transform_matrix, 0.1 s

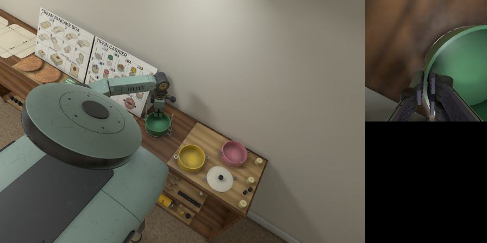R 647 136 42, -1 -1 -100, -84 -55 1, 6. Base. Camera -34 -275 1037, 57 21 -79, 52 -84 15
matrix: 0.548 -0.837 -0.010 0.647 -0.837 -0.547 -0.011 0.136 0.004 0.014 -1.000 0.042; gripper: 0.006
base: 0.000 0.000 0.000

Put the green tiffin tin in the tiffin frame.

matrix: 0.549 -0.836 -0.010 0.647 -0.836 -0.548 -0.010 0.136 0.003 0.014 -1.000 0.041; gripper: 0.024
